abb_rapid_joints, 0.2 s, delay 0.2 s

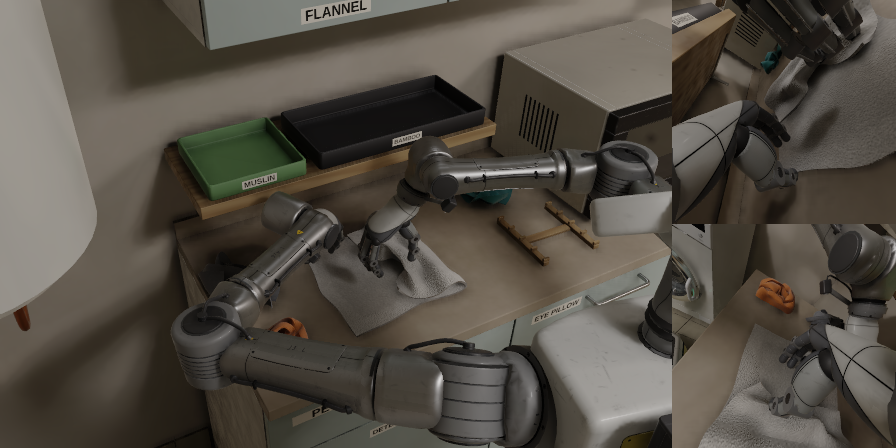R joints 89 19 -72 86 95 -65 -11, 593 169 86, 1 -19 -98, -6 98 -19, 57, tips 13 14 134, 25 87 135, 6 88 135, -11 87 131. L joints 52 67 -53 104 75 -45 -19, 719 301 37, 31 10 -94, -49 87 -7, 44, tips 14 -21 134, 25 -81 135, 6 -81 135, -12 -81 131. Torso joints 660. Base. Camera -419 521 996, 78 -18 -61, -23 -97 -1
T_ROB_R: MoveAbsJ [89.3,19.5,-71.8,86.1,94.6,-65.1,-10.8], vmax, fine, tool0;
T_ROB_R: g_MoveTo 56.9;
T_ROB_R: Set_thumb [12.7,14.3,133.7];
T_ROB_R: Set_index [24.8,87.2,135.3];
T_ROB_R: Set_middle [6.4,87.6,134.9];
T_ROB_R: Set_ring [-11.4,87.3,131.3];
T_ROB_L: MoveAbsJ [51.8,67.0,-52.7,103.5,74.7,-44.6,-19.3], vmax, fine, tool0;
T_ROB_L: g_MoveTo 43.7;
T_ROB_L: Set_thumb [13.7,-21.0,133.8];
T_ROB_L: Set_index [25.1,-80.9,135.2];
T_ROB_L: Set_middle [6.4,-81.0,135.2];
T_ROB_L: Set_ring [-11.5,-81.3,131.5];
Set_torso [660.2];
Set_base [0.0,0.0,0.0];

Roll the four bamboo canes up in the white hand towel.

T_ROB_R: MoveAbsJ [86.9,18.6,-73.0,92.1,86.3,-57.7,1.4], vmax, fine, tool0;
T_ROB_R: g_MoveTo 49.5;
T_ROB_R: Set_thumb [12.9,18.5,133.8];
T_ROB_R: Set_index [24.8,84.1,135.4];
T_ROB_R: Set_middle [6.4,85.0,135.0];
T_ROB_R: Set_ring [-11.4,85.9,131.3];
T_ROB_L: MoveAbsJ [51.8,66.4,-52.7,102.8,73.6,-43.9,-19.7], vmax, fine, tool0;
T_ROB_L: g_MoveTo 46.2;
T_ROB_L: Set_thumb [13.8,-19.3,133.8];
T_ROB_L: Set_index [25.0,-82.1,135.2];
T_ROB_L: Set_middle [6.4,-81.6,135.2];
T_ROB_L: Set_ring [-11.5,-82.0,131.5];
